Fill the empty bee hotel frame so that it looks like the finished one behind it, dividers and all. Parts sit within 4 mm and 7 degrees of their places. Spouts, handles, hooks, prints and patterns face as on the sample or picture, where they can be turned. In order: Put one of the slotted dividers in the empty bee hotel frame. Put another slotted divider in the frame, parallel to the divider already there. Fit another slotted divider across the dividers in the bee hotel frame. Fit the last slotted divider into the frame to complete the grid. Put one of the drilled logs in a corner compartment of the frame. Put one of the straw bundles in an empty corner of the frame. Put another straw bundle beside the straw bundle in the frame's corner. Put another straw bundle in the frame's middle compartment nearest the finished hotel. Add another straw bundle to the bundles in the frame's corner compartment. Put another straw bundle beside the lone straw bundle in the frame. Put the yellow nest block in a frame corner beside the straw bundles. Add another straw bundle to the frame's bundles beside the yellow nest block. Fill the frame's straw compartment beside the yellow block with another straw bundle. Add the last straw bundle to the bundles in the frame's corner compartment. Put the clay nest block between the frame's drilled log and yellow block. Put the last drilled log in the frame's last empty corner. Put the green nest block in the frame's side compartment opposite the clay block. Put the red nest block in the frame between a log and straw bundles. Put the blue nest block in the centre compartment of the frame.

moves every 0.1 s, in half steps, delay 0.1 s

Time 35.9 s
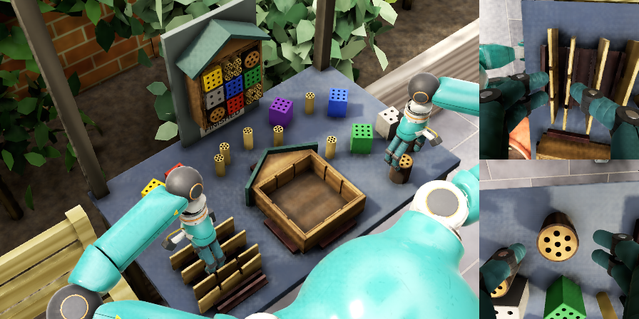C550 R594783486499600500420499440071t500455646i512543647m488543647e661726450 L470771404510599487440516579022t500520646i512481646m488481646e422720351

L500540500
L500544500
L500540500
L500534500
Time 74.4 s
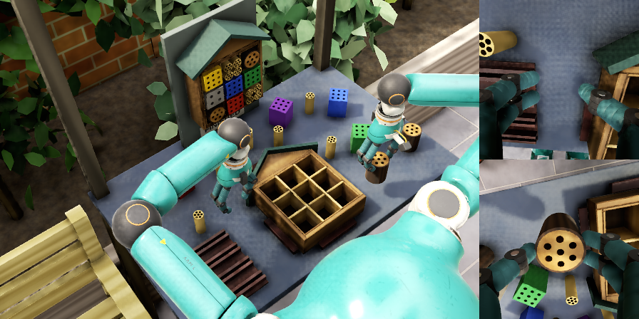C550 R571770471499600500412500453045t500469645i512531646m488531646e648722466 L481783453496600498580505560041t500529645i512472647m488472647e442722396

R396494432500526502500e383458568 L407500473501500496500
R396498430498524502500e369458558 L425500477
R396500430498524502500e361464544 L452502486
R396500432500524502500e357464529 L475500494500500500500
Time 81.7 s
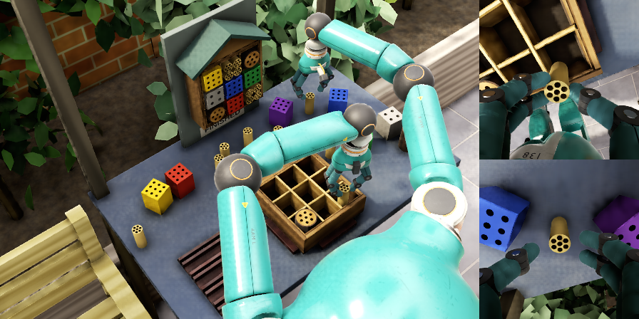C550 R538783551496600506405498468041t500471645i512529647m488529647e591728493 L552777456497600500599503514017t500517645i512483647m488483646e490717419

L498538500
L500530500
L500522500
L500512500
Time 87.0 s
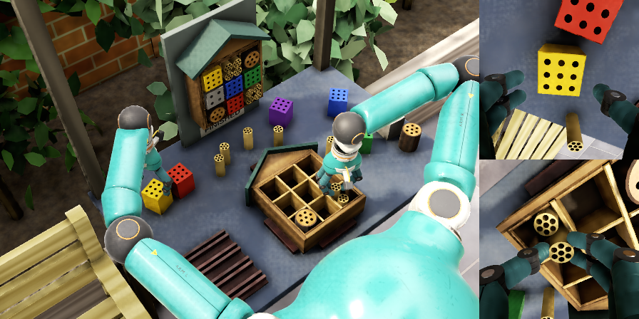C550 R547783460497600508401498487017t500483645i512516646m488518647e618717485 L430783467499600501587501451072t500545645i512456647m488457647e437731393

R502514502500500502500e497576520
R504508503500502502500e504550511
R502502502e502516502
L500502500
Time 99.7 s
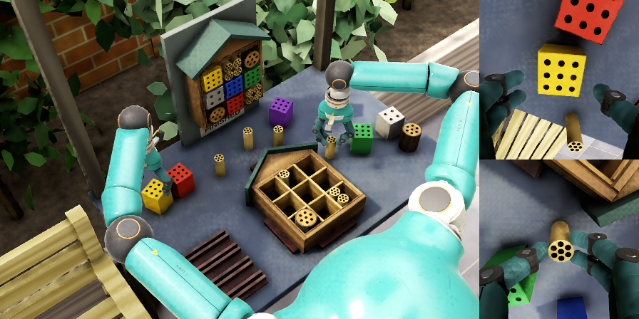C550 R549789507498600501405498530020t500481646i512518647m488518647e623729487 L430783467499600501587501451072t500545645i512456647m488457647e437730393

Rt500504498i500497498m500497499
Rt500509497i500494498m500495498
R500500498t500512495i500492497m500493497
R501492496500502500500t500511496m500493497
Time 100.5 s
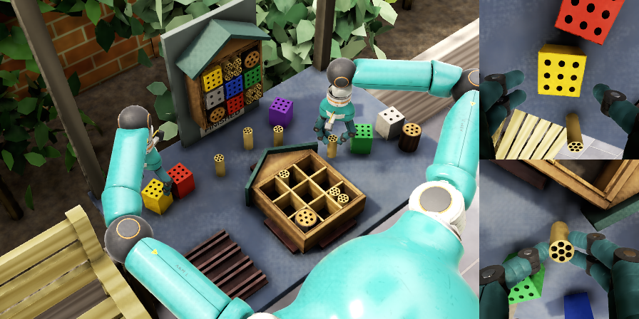C550 R549780499498600501409498541017t500483645i512517647m488517646e624726485 L430783468499600501587501451072t500545645i512456647m488457647e437730393

R506424390500546500500
R507448384500550500500
R508472388498548500500
R507490406498540502500e499482494
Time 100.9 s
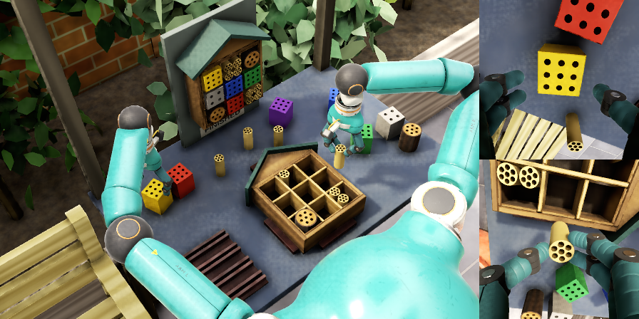C550 R551768477498600502426498567017t500483645i512517647m488517646e626721483 L430783467499600501587501451072t500545645i512456647m488457647e437730393

R505500432498528500500e494484497
R502504462498516500500
R498506486
hold
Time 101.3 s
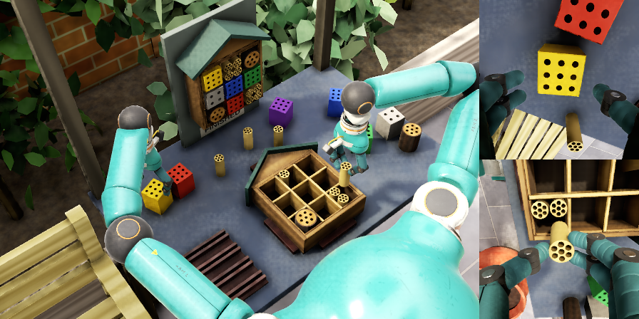C550 R552768465499600502439498579017t500483645i512517647m488517646e625719482 L430783467499600501587501451072t500545645i512456647m488457647e437730393

R500502500
hold
hold
R500506500502502500500
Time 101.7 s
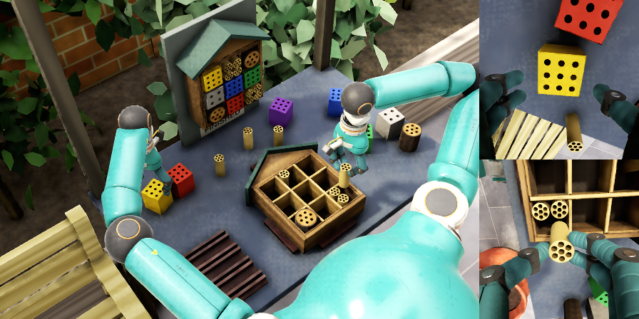C550 R552768464499600501439498579017t500483645i512517647m488517646e625719483 L430783467499600501587501451072t500545645i512456647m488457647e437730393

R500512500502504500500
R500516500
R500520502
R500524500
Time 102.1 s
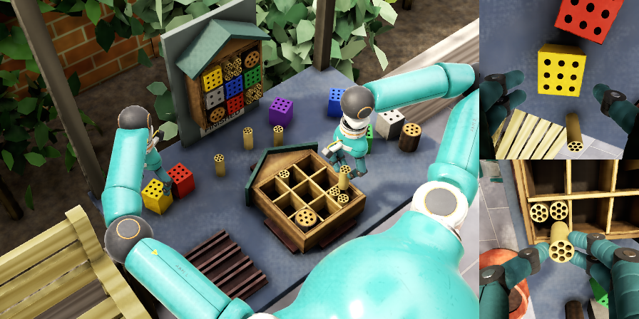C550 R552771465499600502441498580017t500483645i512517647m488517646e625719483 L430783467499600501587501451072t500545645i512456647m488457647e437730393

R500528500
R500534500
R500538500
R500540500
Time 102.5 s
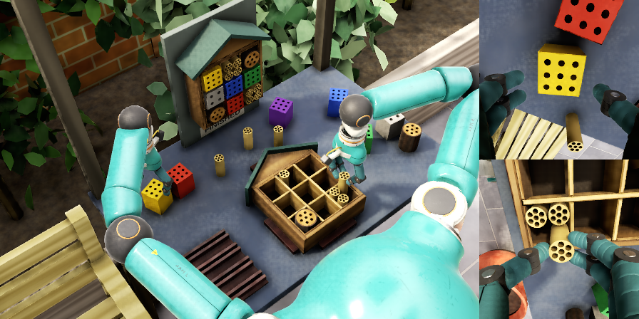C550 R552779465499600502441498580017t500483645i512517647m488517646e625722484 L430783467499600501587501451072t500545645i512456647m488457647e437730393

R500538500
R502530500
R500522500
hold
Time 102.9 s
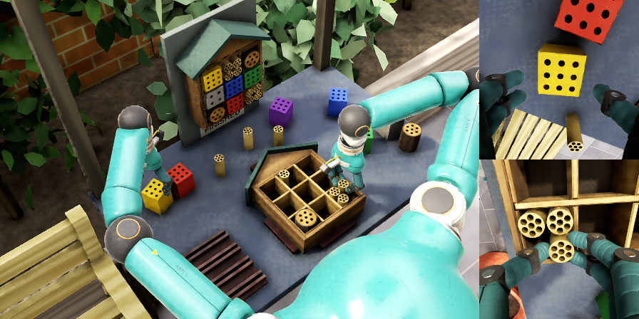C550 R552786465499600502441498580017t500483645i512517647m488517646e625724484 L430783467499600501587501451072t500545645i512456647m488457647e437730393

R500502500
hold
hold
Rt500505499i500495499m500496499
Rt500501500i500499500m500499500
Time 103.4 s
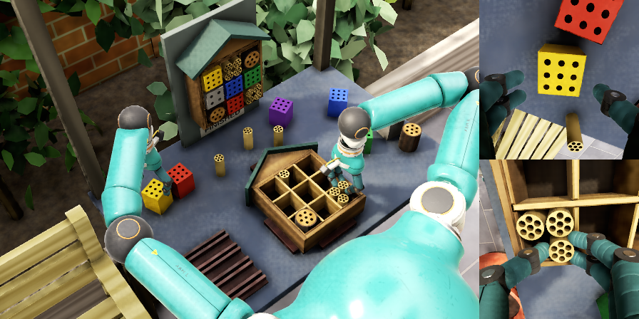C550 R552786465499600502441498580017t500483645i512517647m488517646e625724484 L430783467499600501587501451072t500545645i512456647m488457647e437730393

Rt500499500i500502500m500502500
Rt500498500i500503500m500503500
Rt500497500i500504500m500504500
Rt500492500i500509500m500508500
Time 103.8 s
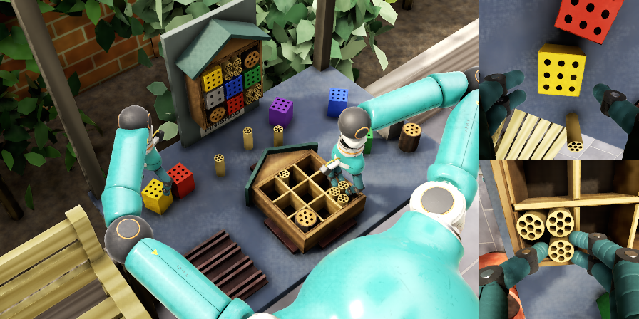C550 R552786465499600502441498580022t500480646i512519647m488520646e625724484 L430783467499600501587501451072t500545645i512456647m488457647e437730393

Rt500491500i500512500m500511500
Ri500513500m500508500
Ri500506500m500503500
Ri500501500
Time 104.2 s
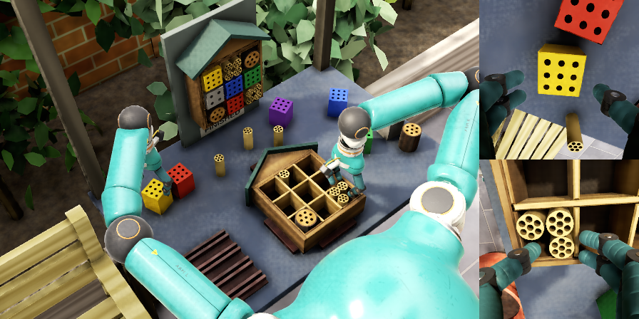C550 R552786465498600502441497580041t500471646i512530646m488529646e625724484 L430783467499600501587501451072t500545645i512456647m488457647e437730393

R500498500i500498500
R500496500
R500488500i500498500
R500476500
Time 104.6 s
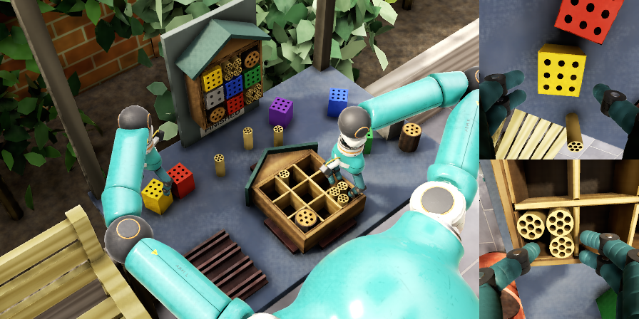C550 R552786465499600502441498580041t500471646i512529646m488529646e625724484 L430783467499600501587501451072t500545645i512456647m488457647e437730393

R493472507502494498500
R481476517500486498500
R465486531500472498500
R446494548500456498500
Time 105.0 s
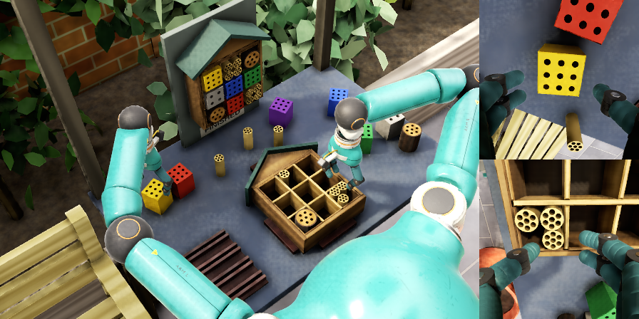C550 R549780467499600502434498575041t500471646i512529646m488529646e623723485 L430783467499600501587501451072t500545645i512456647m488457647e437730393

R431498562500444498500e441510525
R422500568502438498500e433510523
R420502568502436498500e430512521
R420502570502436500500
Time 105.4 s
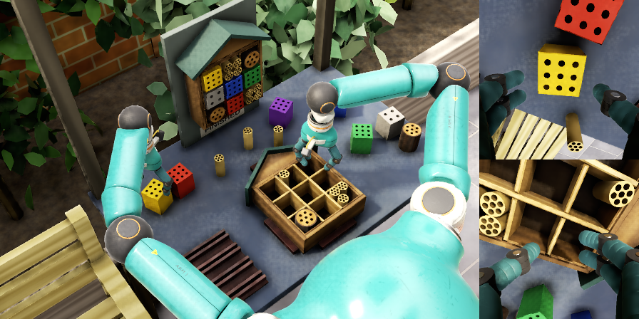C550 R534780481500600503409498541041t500471646i512528646m488529646e610725490 L430783467499600501587501451072t500545645i512456647m488457647e437730393

R422500570502436500500
R422502570502434500500
R420504570504434501500
R419506572504434501500
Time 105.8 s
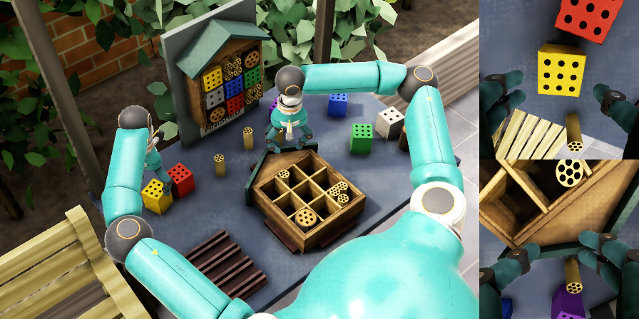C550 R513780498498600503401498487041t500471646i512528646m488529646e590730493 L430783467499600501587501451072t500545645i512456647m488457647e437730393

R420508570504436503500e422508495
R422510568504436503500
R431510562504442503500
R445510550502456502500
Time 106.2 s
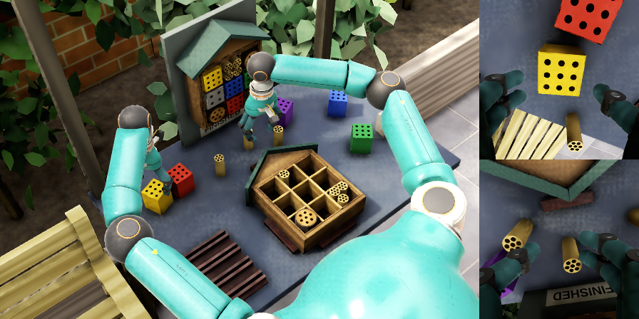C550 R498782511496600504415498447041t500471646i512528646m488529646e576732492 L430782467499600501587501451072t500545645i512456647m488457647e437730393

R462506532502470502500
R481502515502484502500
R493500507
R500500502502500500500
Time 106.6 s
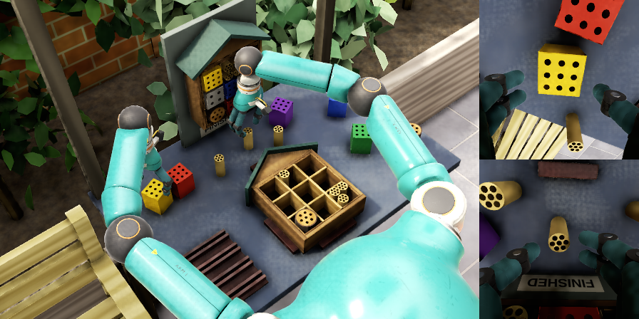C550 R491783517494600503427498432041t500471646i512528646m488529646e565734490 L430783467499600501587501451072t500545645i512456647m488457647e437730393

R500500500
hold
hold
R502506500503494505500t500505500i500495500m500495500
R502514500507488507500
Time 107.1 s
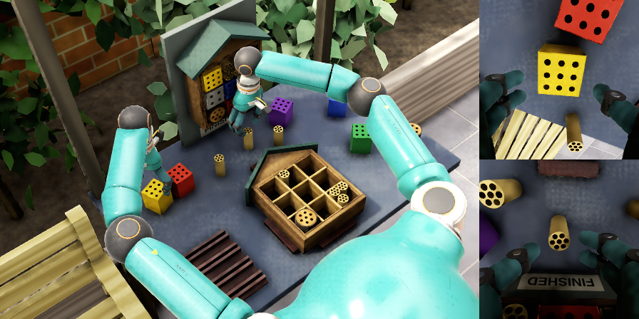C550 R491783518494600504427498432041t500471646i512528646m488529646e565734490 L430783467499600501587501451072t500545645i512456647m488457647e437730393

R502522500507490507500t500505500i500495500m500495500
R502526500505492505500t500505500i500495500m500495500
R500522500t500505500i500495500m500495500
R500514500t500505500i500495500m500495500
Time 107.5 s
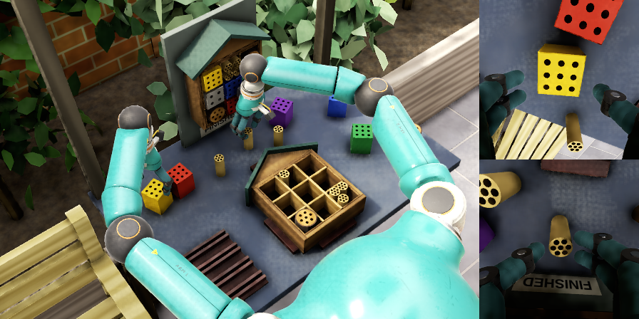C550 R492787518489599508432498427029t500477646i512523646m488523646e570736491 L430783467499600501587501451072t500545645i512456647m488457647e437730393

Rt500505500i500495500m500495500
R500502500t500505500i500495500m500495500
Rt500500499i500498500m500501500
Rt500505498i500498499m500497499
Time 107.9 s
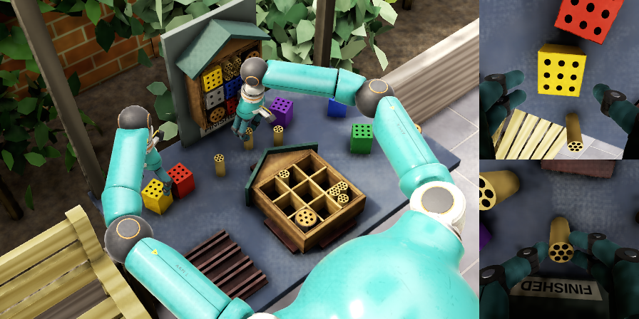C550 R492789518489599508432498426020t500481646i512518647m488519647e570737491 L430783467499600501587501451072t500545645i512456647m488457647e437730393

Rt500509497i500495498m500494498
Rt500512496i500492497m500491497
R502492498500504500500
R505480493500512500500i500491497m500491497
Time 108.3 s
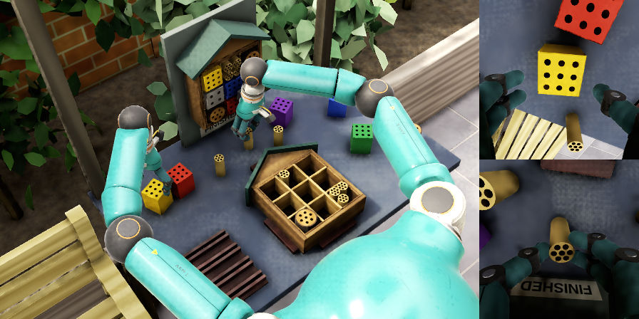C550 R491789518489599508432498426018t500483645i512518646m488518647e570737491 L430783467499600501587501451072t500545645i512456647m488457647e437730393

R511454484500528500500
R518432475500542500500e516458499
R524418467502554500500e517446497
R528420464502564500500
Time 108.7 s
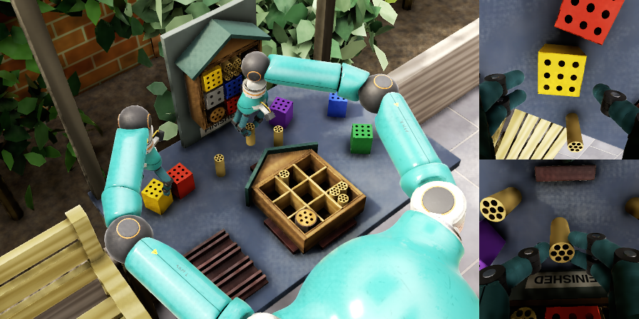C550 R494780514490599510419498441017t500483645i512517646m488518646e572732491 L430783468499600501587501451072t500545645i512456647m488457647e437730393

R529440460500568500500
R529466460498568500500
R527486462500568500500
R529496462500568500500
